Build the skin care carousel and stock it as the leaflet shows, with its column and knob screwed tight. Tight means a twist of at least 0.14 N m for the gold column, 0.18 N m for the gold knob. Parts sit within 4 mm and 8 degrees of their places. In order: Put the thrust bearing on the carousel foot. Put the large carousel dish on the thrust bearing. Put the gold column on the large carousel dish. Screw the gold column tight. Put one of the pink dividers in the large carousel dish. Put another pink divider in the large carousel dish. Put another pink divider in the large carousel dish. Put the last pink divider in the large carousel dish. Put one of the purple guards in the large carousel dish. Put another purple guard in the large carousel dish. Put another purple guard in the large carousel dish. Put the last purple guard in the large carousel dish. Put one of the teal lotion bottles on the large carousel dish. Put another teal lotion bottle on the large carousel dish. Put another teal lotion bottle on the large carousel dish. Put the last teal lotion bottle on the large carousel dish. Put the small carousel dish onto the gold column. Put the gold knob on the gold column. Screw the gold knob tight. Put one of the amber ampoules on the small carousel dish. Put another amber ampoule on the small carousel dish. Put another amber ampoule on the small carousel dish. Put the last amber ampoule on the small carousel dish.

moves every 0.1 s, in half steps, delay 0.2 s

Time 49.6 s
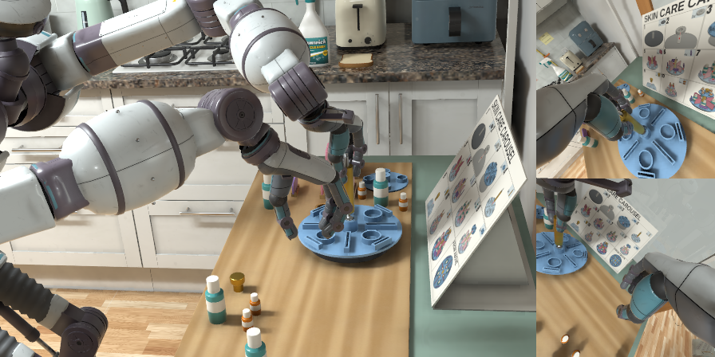C525 R507649525500600500599500515038t521529653i534587655m509587655e382608464 L529657596506600507448509415015t522461653i534425655m508425654e465585671

L500500500
hold
L501500502498500501500
L501500504496500501500
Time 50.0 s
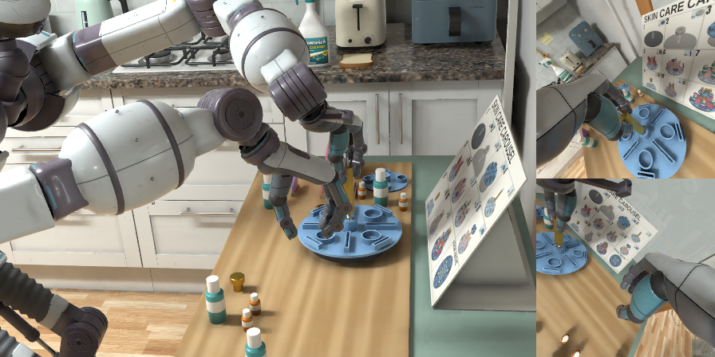C525 R506649525500600500599500515038t521529653i534587655m509587655e382608464 L529657596506600507448509415015t521461653i534425655m509425654e465585671

L502502506496500501500
L501506504496500501500
L501508502
L500508500
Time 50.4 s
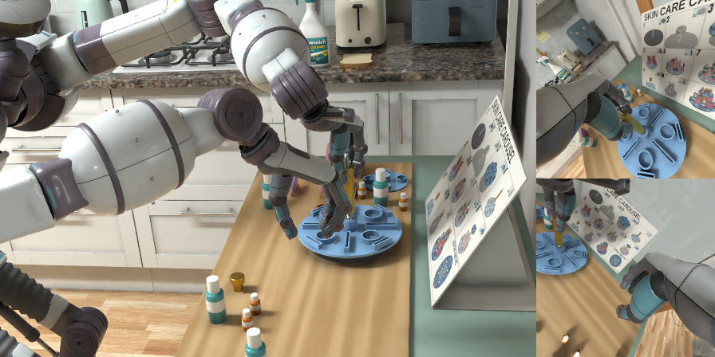C525 R506649525500600500599500515038t521529653i534587655m509587655e382608464 L529658597505600505448507415015t521461653i534425655m509425654e465585673

L499508498
L499508498
L500508500
L501504502
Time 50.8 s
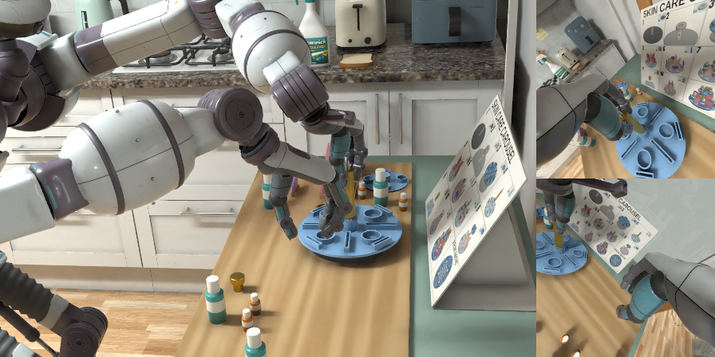C525 R506649525500600500599500515038t521529653i534587655m509587655e382608464 L529660597505600504448506415015t521461653i534425655m509425654e466586673

L500498500
hold
hold
hold
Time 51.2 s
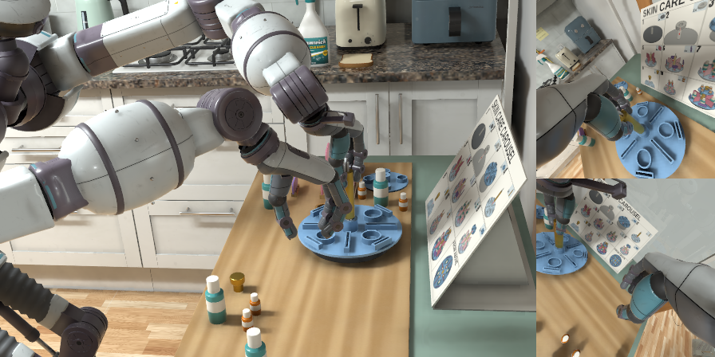C525 R506649525500600500599500515038t521529653i534587655m509587655e382608464 L529660597505600504448506415015t521461653i534425654m509425654e466587673

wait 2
L503500501503544501500
L503498501503586503500e494478582
L501498504503604503500
L501498504501606504500e487490614
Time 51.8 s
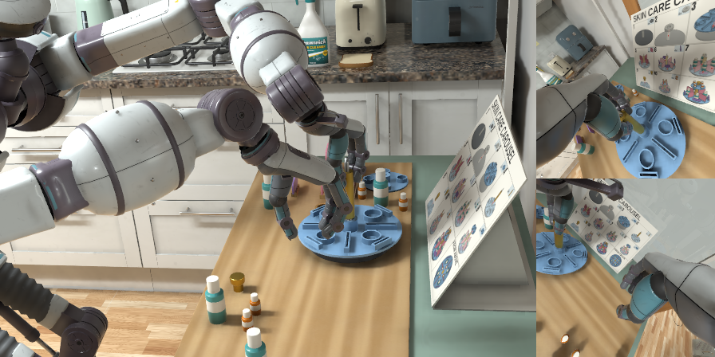C525 R506649525500600500599500515038t521529653i534587655m509587655e382608464 L529660597505600505432507427015t520461653i534425654m508425654e466586676

L503498503501608504500e485498613
L503496503501606504500
L503496503501598504500e486520596
L503496503501592502500e485512575
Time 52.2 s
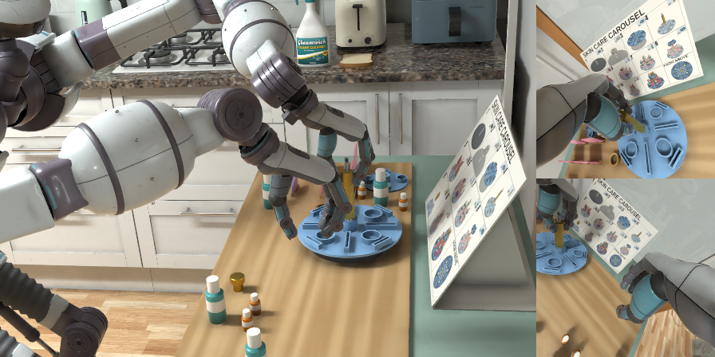C525 R506649525500600500599500515038t521529653i534587655m509587655e382608464 L529661597505600506400505494015t521461653i534426654m509425654e463583697

L503496503499584503500e486510559
L503494503499574503500
L505494503499568503500
L505494503501566502500
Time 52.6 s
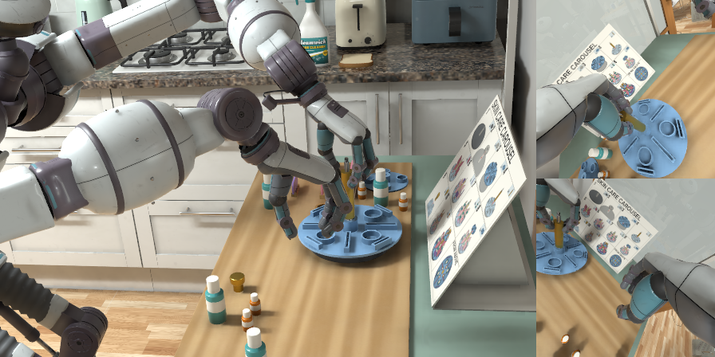C525 R506649525500600500599500515038t521529653i534587655m509587655e382608464 L529661597505600506416501555015t521461653i534426654m509425654e460586712

L505494503501566504500
L504494501501566504500e516582505
L504494501501568504500e520608491
L505494503501574504500e521624474
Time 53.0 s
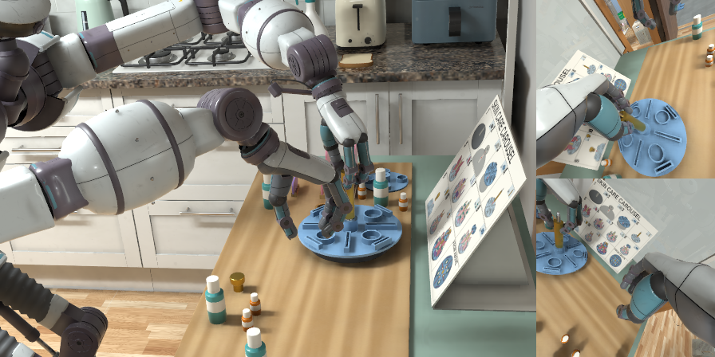C525 R506649525500600500599500515038t521529653i534587655m509587655e382608464 L529661597505600505451498587015t522462653i534425654m509426654e461595717

L507494502503578503500e522618446
L505494503503584503500e523602418
L505496503506594504500
L504496499505582503500t499477492m500508497
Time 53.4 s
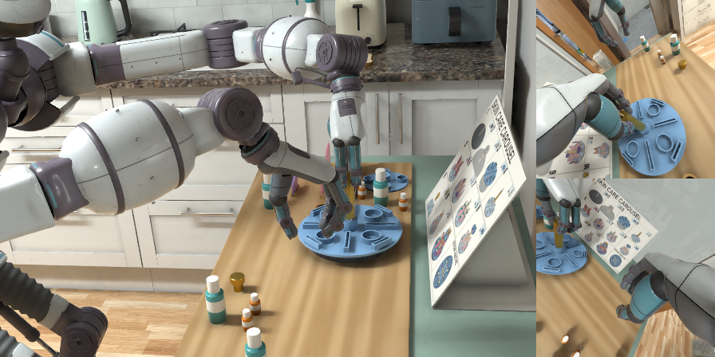C525 R506649525500600500599500515038t521529653i534587655m509587655e382608464 L529661597506600504503496600015t523461653i534425654m509426654e465619713

L504496499503546501500
L502496499503514501500
L503496501
hold
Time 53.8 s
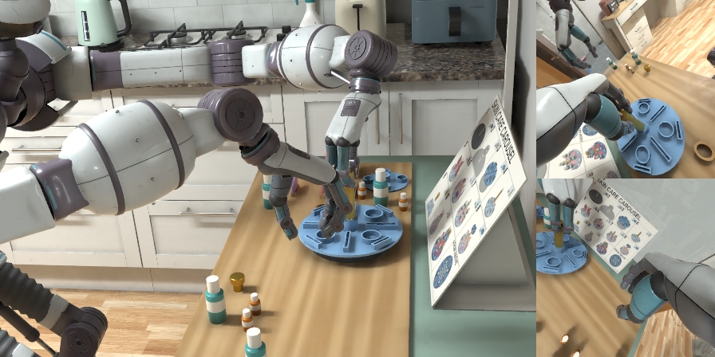C525 R506649525500600500599500515038t521529653i534587655m509587655e382608464 L529661597505600503547495588015t523461653i534424654m509425654e469627697

L500500500500500500500
hold
hold
Lt498478492
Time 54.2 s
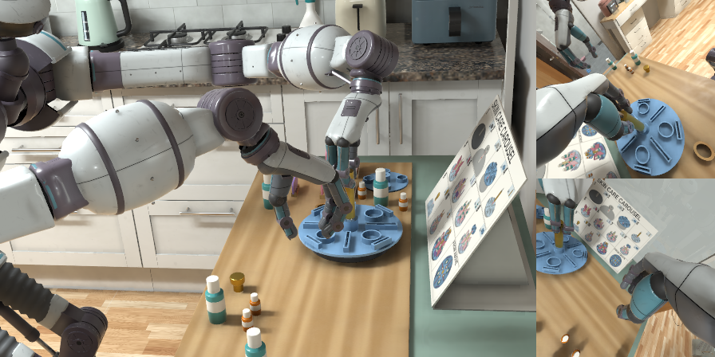C525 R506649525500600500599500515038t521529653i534587655m509587655e382608464 L529661597505600503547495588015t523461653i534425654m509426654e469627696

Lt499485496i499507498m500506498
L502498499502498499500t500497499i500502499m500501499
L504496499502496499500t501500500i500499500m500499500
L503496501502494499500t500501500
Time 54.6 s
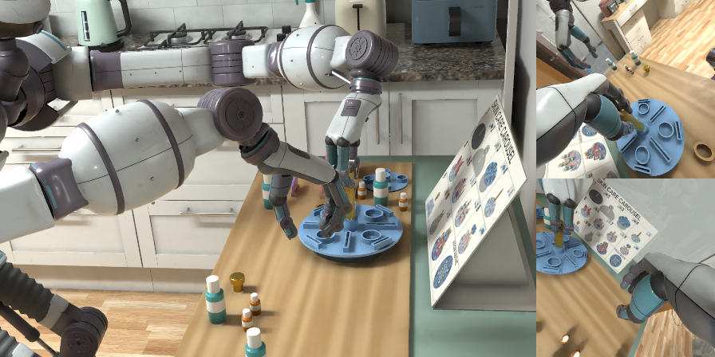C525 R506649525500600500599500515038t521529653i534587655m509587655e382608464 L529661597504600503547495588015t522461653i534425654m509425654e469627696

L503496501500484500500i499499500m500499500
L503498501499450498500t500501500
L501498502497418499500t500503500i499497500m500496500e482496586
L499498503495410497500t499505499i500495499m500494500
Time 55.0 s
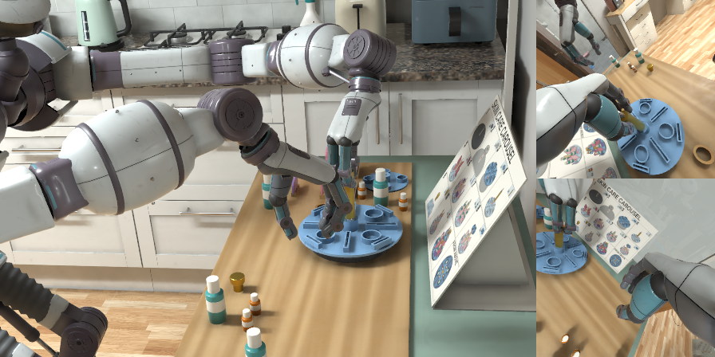C525 R506649525500600500599500515038t521529653i534587655m509587655e382608464 L530660597504600504538494592020t523463654i534422655m509423654e469626697

L496496501494414496500i499495499
L497500499495416497500t499502500
L497500499495418497500i500499500
L497502499497420497500t500499500i500501500
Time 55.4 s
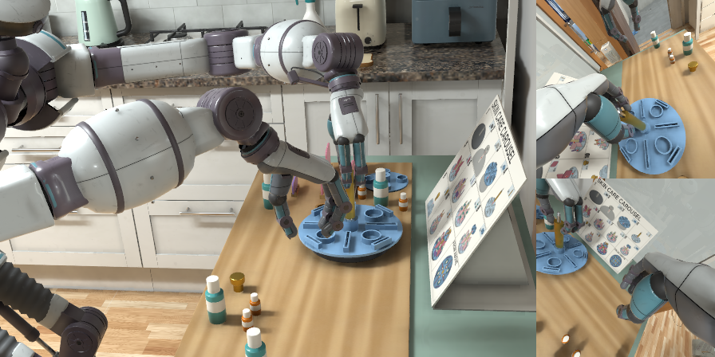C525 R506649525500600500599500515038t521529653i534587655m509587655e382608464 L530660597504600505483496598029t522467653i534417654m509418654e465625713

L497500499497420497500t500499500i500501501
L500500500497420497500
L500500500499416496500
L499502498499410496500
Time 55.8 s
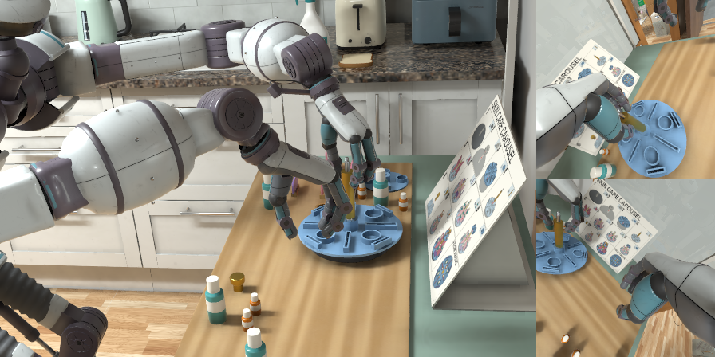C525 R506649525500600500599500515038t521529653i534587655m509587655e382608464 L530660597503600504431499572029t522467653i533417654m509418654e463620718

L499502496499406496500e519484437
L499502498499400498500
L499500498501396497500e522486402
L499500498502394499500e519484392
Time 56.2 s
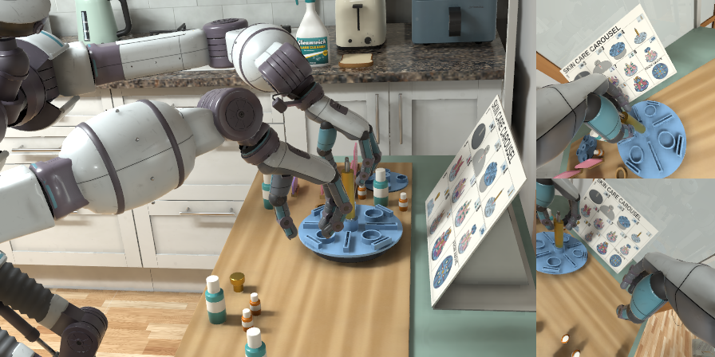C525 R506649525500600500599500515038t521529653i534587655m509587655e382608464 L530660597503600502400502509029t522467653i533417655m509418654e466618711

L499502498504394499500e514454384
L499502496504394499500e505420382
L499498498504408499500e497410396
L500494500504444499500
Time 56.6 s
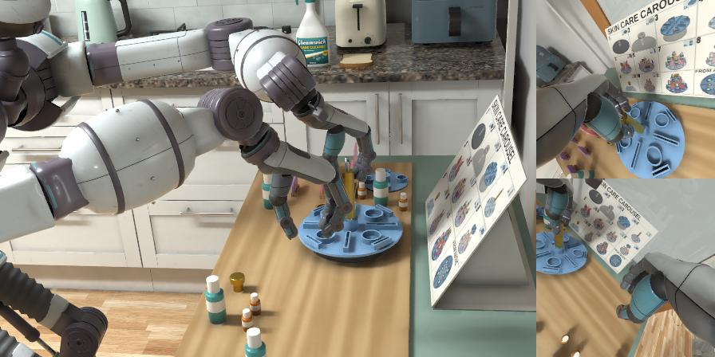C525 R507649525500600500599500515038t521529653i534587655m509587655e382608464 L530660597502600501422502438029t522467653i533417655m509418654e469614691

Le497476472
hold
hold
L498502501501502502500t500498500i500503500m500502500e499490498
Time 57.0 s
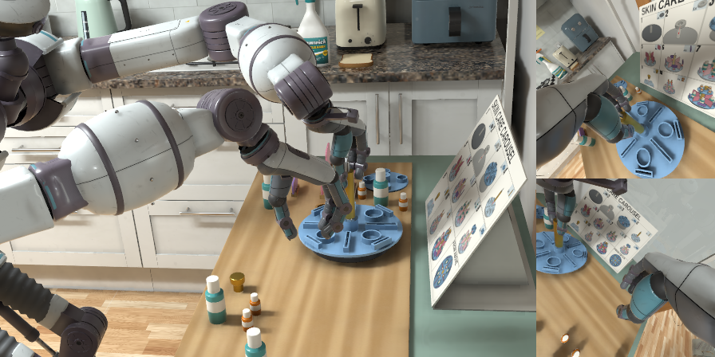C525 R506649525500600500599500515038t521529653i534587655m509587655e382608464 L530660597503600502447504415029t522467653i533417655m509418654e469602678

L497500499500504500500t500495500i500506500m500504500e499484503
Re501500502 L497498499500504500500i500506500m500504500e497480503
L500500500498504501500t500496500i500505500m500504500
L501500502499506503500t500498499i500502499m500501500e496478506
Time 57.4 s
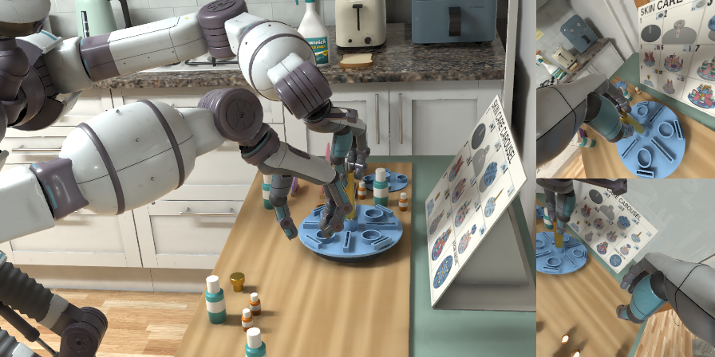C525 R506649525500600500599500515038t521529653i534587655m509587655e382608464 L530660597503600503446504416023t522464653i533421655m509420654e469600678

L501500502501512502500t501486496i499507498m500505498e492466509
L501500502500544500500t502472490i498513495m499511495e490456539
L499500503498580501500t503464486i498516494m499515493
L497498505499600503500
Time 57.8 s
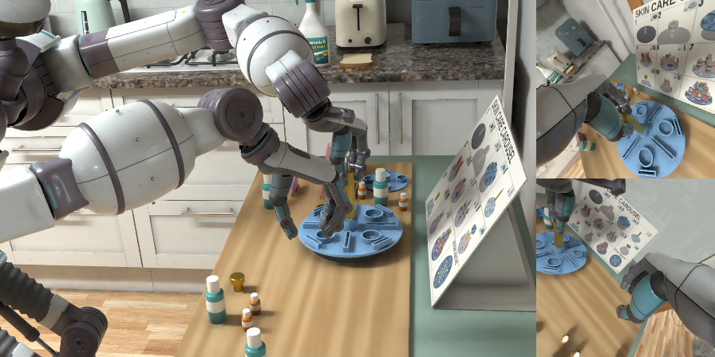C525 R506649525500600500599500515038t521529653i534587655m509587655e382608464 L530660597502600503439503421017t522462653i533425654m509423654e468595678

L500498506497606503500t503466486i498516494m499516493
L502498506496606501500t503467487m499515493
L502496506496604501500t502470488i497514495m499514494e482524609
L502496506496598501500t501473490i497512496m500512495
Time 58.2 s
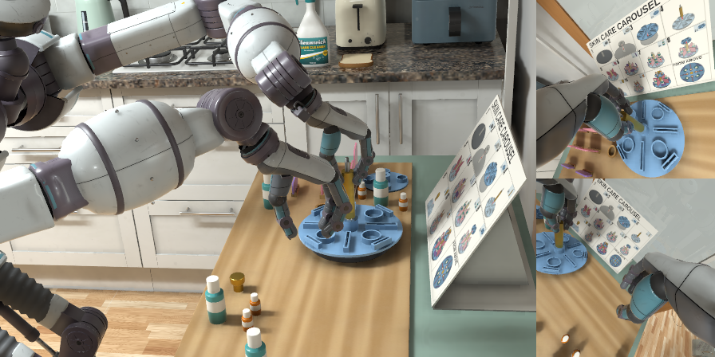C525 R506649525500600500599500515038t521529653i534587655m509587655e382608464 L529660597501600503402501480014t523460652i534426654m508424653e466593696

L502496506496592501500t500477492i497510497m500510496e483526575
L504496505496584501500t500479493i498509497m500509497
L503496503496578499500t499481494i498509497m500508497
Re502500499 L503496503496574501500t499484495i499508497m500507497e496538527
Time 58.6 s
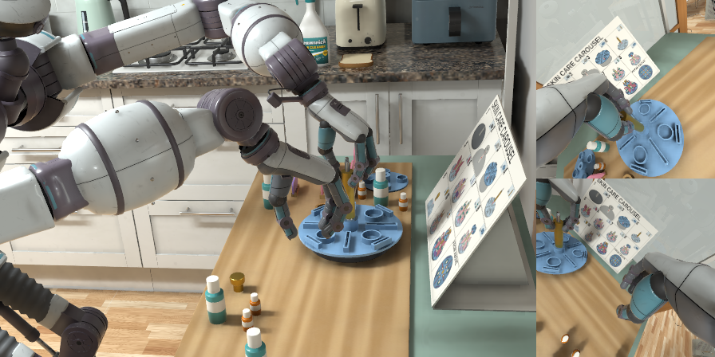C525 R506649525500600500599500515038t521529653i534587655m509587655e382608464 L529660597501600503412499547015t523460653i534426654m509424654e462598714

L505496503496572501500t499484495i499507498
L505496503498572501500
L505496503498572501500t499482494e513572483
Re500496500 L505496503499576503500i498508497m499508497e517602463
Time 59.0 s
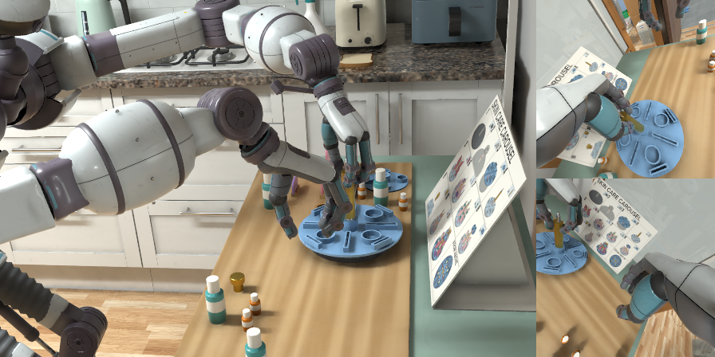C525 R506649525500600500599500515038t521529653i534587655m509587655e382608464 L529661597501600502448499585016t523461653i534426654m509424654e462605719

L505496503499582503500e521616436
L505496503499590503500t499481494i498509497e521600406
L504498501501598502500t499480493m500509496
L504498499501584502500t498479493i498511496m500510496
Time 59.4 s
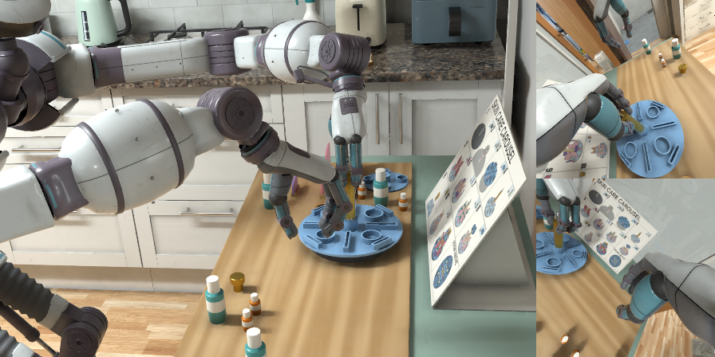C525 R507648525500600500599500515038t521529653i534587655m509587655e382608464 L529661597501600502494499600016t523461653i534425654m509423654e465624713

L504496499500546500500t498480493
hold
L502496499
L502496499503500501500
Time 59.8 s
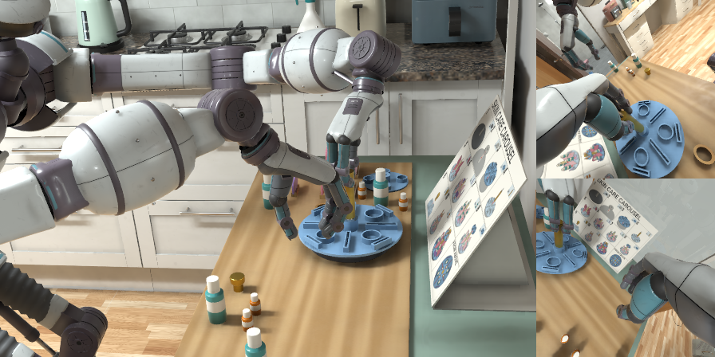C525 R506649525500600500599500515038t521529653i534587655m509587655e382608464 L529661598501600500547499588015t523460653i534425654m509423654e468631696

hold
hold
L500500500
hold
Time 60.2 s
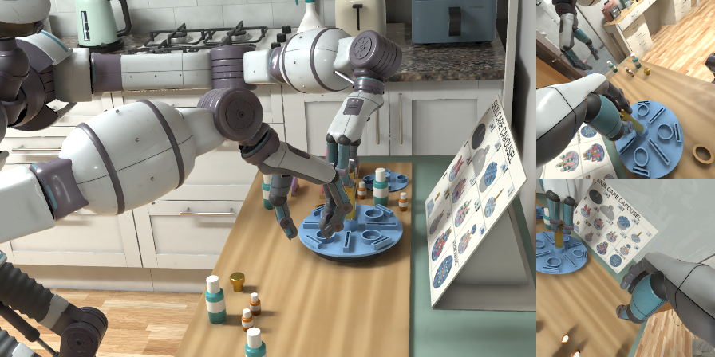C525 R506649525500600500599500515038t521529653i534587655m509587655e382608464 L529661597500600501547499588015t523460653i534425654m509423654e469631695

hold
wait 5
L502498499500498500500t498485495i499507498m500508497
L504496499501496497500t499495499i500503499m500503499
L504496499501496497500t500501500i500499500m500499500
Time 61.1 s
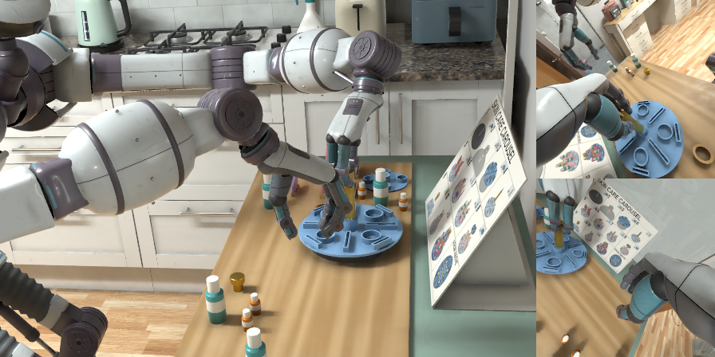C525 R506649525500600500599500515038t521529653i534587655m509587655e382608464 L529661598501600501547499588015t523460653i534425654m509423654e469631695

L504496499500490500500
L504498499500456500500i499499500
L502498499499422498500t500500499m500499500
L501498502499410498500t499502500i500498500m500497500e479498594
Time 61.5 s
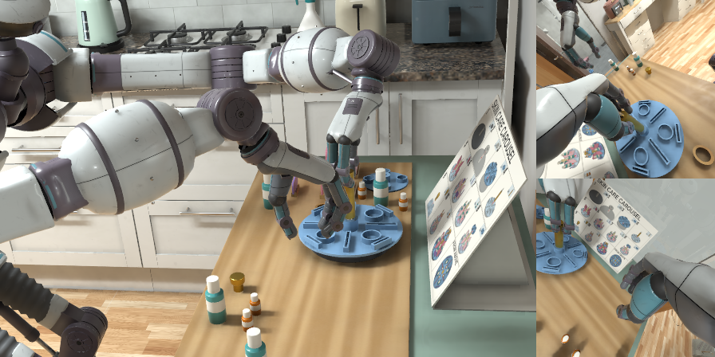C525 R506649525500600500599500515038t521529653i534587655m509587655e382608464 L529660597501600501543498590019t523462653i534423654m509422654e468631696

L499498503497412499500t500503500i500497499
L500498500497416499500
L499502498497418499500t500501500
L499502498497420499500i500498500m500499500
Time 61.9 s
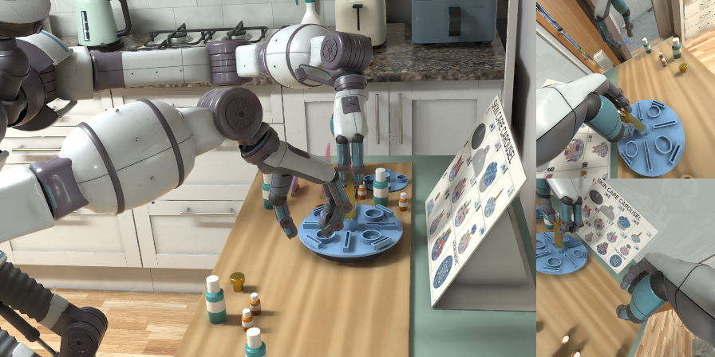C525 R506648525500600500599500515038t521529653i534587655m509587655e382608464 L530660597501600503486497599024t522464653i534420654m509419654e465630711

L498502501499418496500t499501500
L498500501499416496500i500499501
L497500499499414498500m500499500
L499502498500408500500
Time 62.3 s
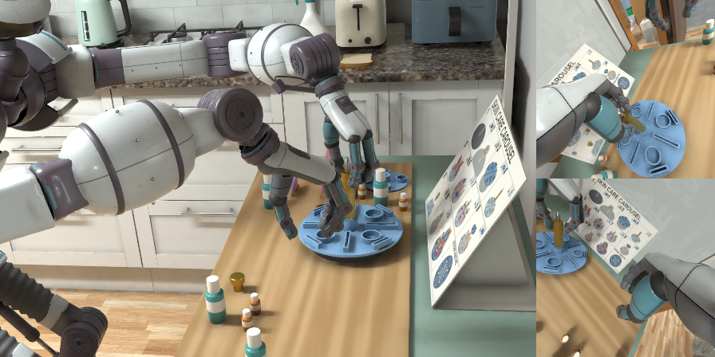C525 R506649525500600500599500515038t521529653i534587655m509587655e382608464 L530660597501600502433499574027t522466653i534418654m509418654e463627718

L501502497502402499500
L501502497503398497500e523484416
L499500498503396497500
L499500498504394499500e519476394
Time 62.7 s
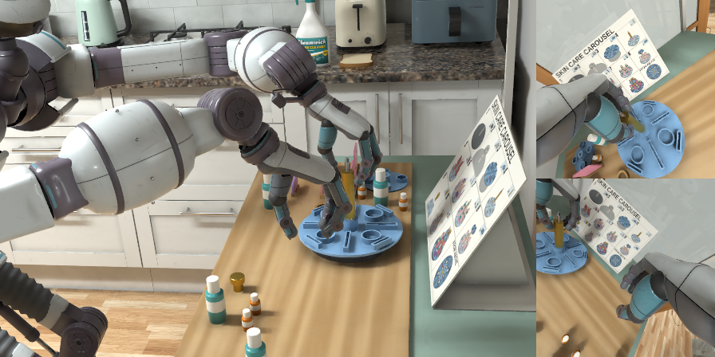C525 R506649525500600500599500515038t521529653i534587655m509587655e382608464 L530660597500600500402500518028t522466653i534418655m509417654e465625711

L499502496504394501500e514436392
L499502496504394501500e507398390
L499498498506406498500e500402399
L500494500506444498500i499499500
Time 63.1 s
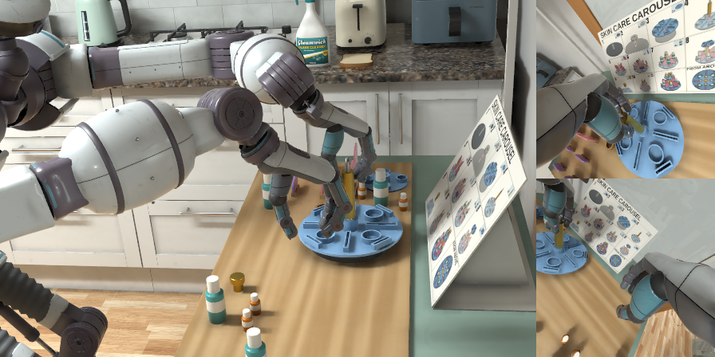C525 R506649525500600500599500515038t521529653i534587655m509587655e382608464 L530660597501600499416500446029t521467653i534418655m509417654e469618692

L501496502
hold
hold
hold
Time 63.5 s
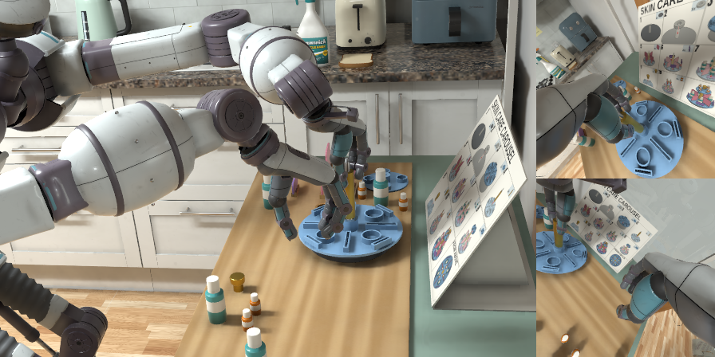C525 R506649524500600500599500515038t521529653i534587655m509587655e382608464 L530660597502600501447502415029t521467653i533417655m509417654e470607679

hold
L499500498
hold
hold
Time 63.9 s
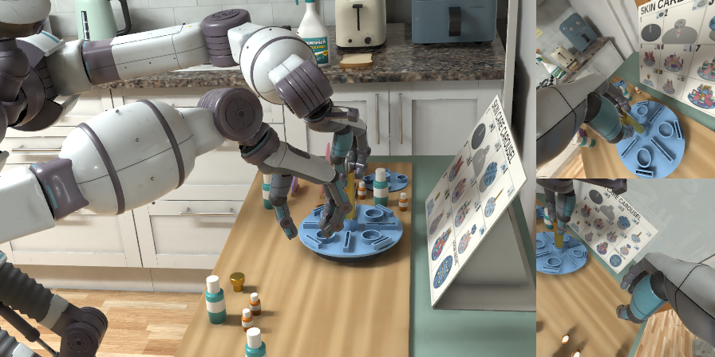C525 R506649525500600500599500515038t521529653i534587655m509587655e382608464 L530660597502600502447503416029t521467653i533417655m509417654e470606678

hold
hold
Lt500499500i500503500m500502500e498488501
L500502500498502501500t500496500i500505500m500504500e497474503
L498500501498504501500i500505500e496474508
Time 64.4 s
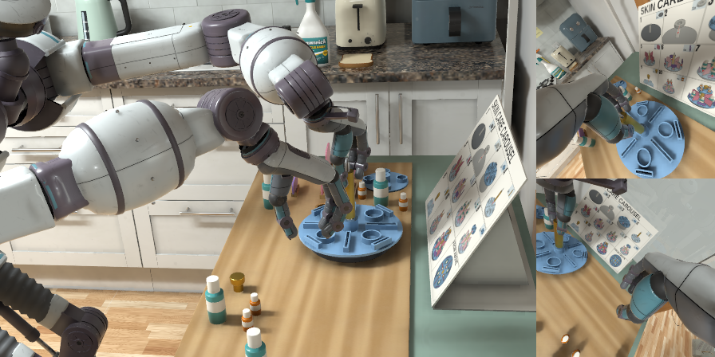C525 R506649525500600500599500515038t521529653i534587655m509587655e382608464 L530660597502600502447503416029t521467653i533417655m509417654e470606678

L498500501498506501500i500505500m500504501e499480503
L500498500500506500500t500501500i500501500m500499500e497482505
L500500500500512500500t500492498i500504499m500503499e495472510
L498500501499544503500t502478493i499510496m499509495e491460543
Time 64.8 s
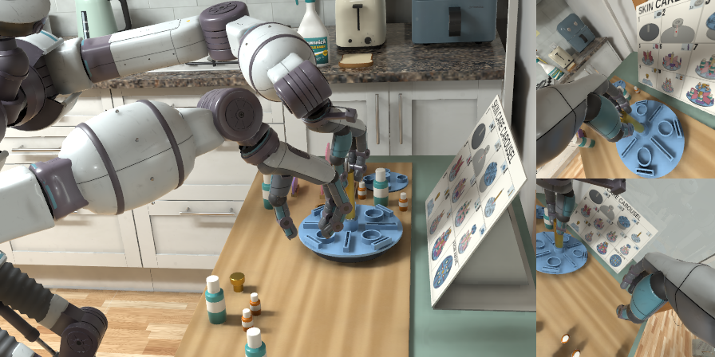C525 R506649525500600500599500515038t521529653i534587655m509587655e382608464 L530660597502600501444502417021t522464653i533422655m509421654e469602679

L498496501498580501500t504466487i498516494m499515493
L497498505498600501500t504467487i498515494m499516493
L499496504498604501500t503467487i497516494m499516493
L501496504497606499500
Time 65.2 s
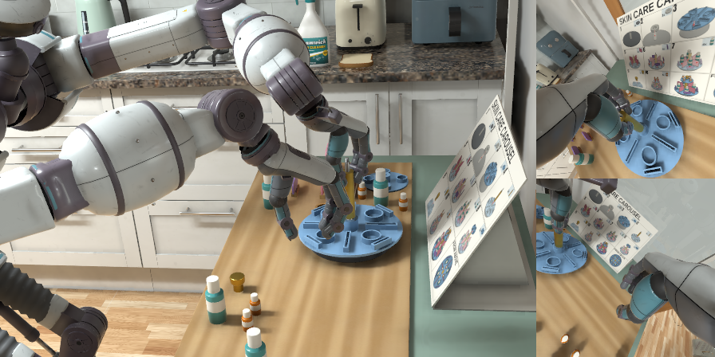C525 R506649525499600500599501515038t521529653i534587655m509587655e382608464 L529661597501600501422501437015t523460652i534426654m508423653e468596687

L501496504496604499500e482524603
L501496504496598499500t501469488i498515495m500514494
L503496503496592499500t501471489i498514495m500513494e484524573
L503496503496584499500t500473490i498513496m500513495
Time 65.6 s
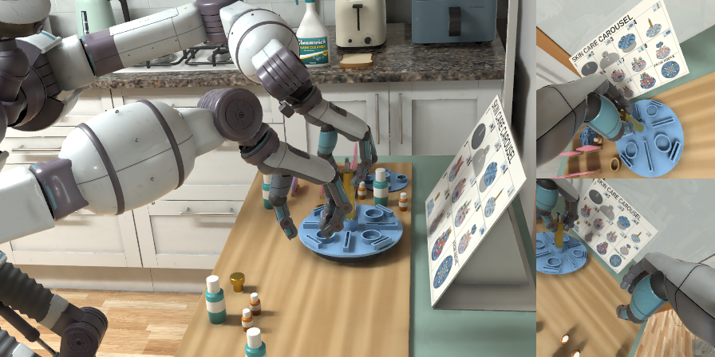C525 R506649525500600500599500515038t521529653i534587655m509587655e382608464 L529661597501600502400501499014t523460652i533426654m508424653e465599708

L505494503496578499500t500476491i498512496m500512495
L505496503498576501500t499479493i498510497m500510496
L505496503498574501500t499481493m500509496
L504494501496572501500t498482494i498508497
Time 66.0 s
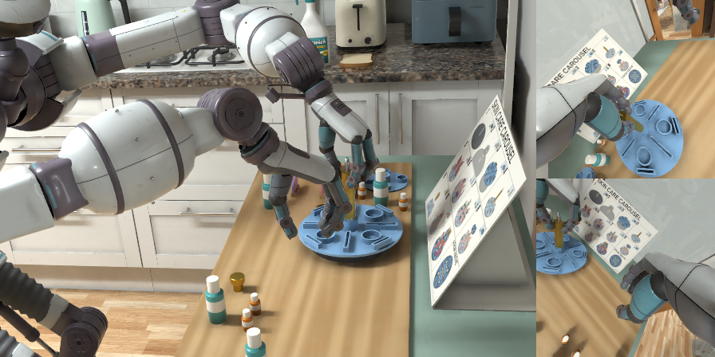C525 R506649525500600500599500515038t521529653i534587655m509587655e382608464 L529661597501600502419500559014t523460652i533426654m508424654e462605719

L506494500496572501500t498483495i499508497m500508497e510566480
L506494500498576501500t498482494e515598457
L506494500500582500500t498480493i499509497m500508496e520610428
L504498501500590500500e522596402
